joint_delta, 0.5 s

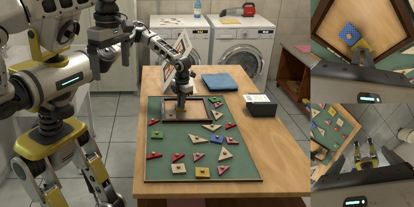R joints 150 15 -108 82 -33 99 -117, 340 -33 438, 0 0 -100, 0 -100 0, 110. L joints 54 105 -75 112 -89 68 -104, 271 499 58, 0 1 -100, 93 -37 0, 12. Torso joints 399. Base. Camera 876 -600 743, -50 72 -48, 83 56 -1

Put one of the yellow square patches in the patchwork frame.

L490494486497491478503488 B500500500
